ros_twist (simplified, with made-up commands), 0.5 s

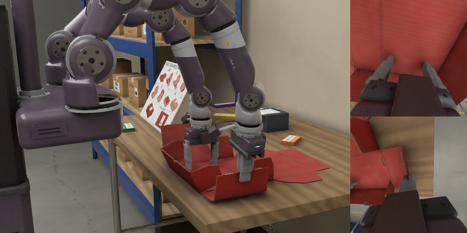R 429 -215 74, 1 18 -98, -1 -98 -18, 2. L 443 76 15, 0 0 -100, -100 1 0, 81. Base. Camera -134 -1180 494, 35 91 -23, 93 -37 -3

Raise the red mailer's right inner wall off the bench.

right_twist: {linear: {x: 0.000, y: 0.009, z: 0.017}, angular: {x: -0.07, y: 0.01, z: -0.01}}
right_gripper: {position: 0.000}
left_twist: {linear: {x: 0.000, y: 0.000, z: 0.000}, angular: {x: 0.00, y: 0.00, z: 0.00}}
left_gripper: {position: 0.081}
cmd_vel: {linear: {x: 0.000, y: 0.000}, angular: {z: 0.000}}
